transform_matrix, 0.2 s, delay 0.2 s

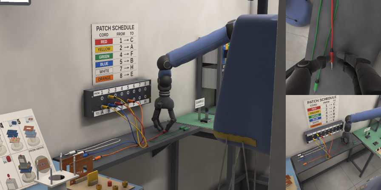R 742 -354 850, 0 1 -100, 98 19 0, 15, tips 0 -19 176, 15 19 178, -15 19 178. Base. Camera -635 1636 1481, 60 -78 -18, -79 -61 0
matrix: -0.191 0.982 -0.001 0.742 0.982 0.191 0.006 -0.354 0.006 0.000 -1.000 0.850; gripper: 0.015; thumb: 0.000 -0.019 0.176; index: 0.015 0.019 0.178; middle: -0.015 0.019 0.178
base: 0.000 0.000 0.000

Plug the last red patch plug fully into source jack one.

matrix: -0.191 0.982 0.002 0.741 0.982 0.191 0.006 -0.354 0.005 0.003 -1.000 0.855; gripper: 0.020; thumb: 0.000 -0.023 0.176; index: 0.015 0.020 0.178; middle: -0.015 0.021 0.178
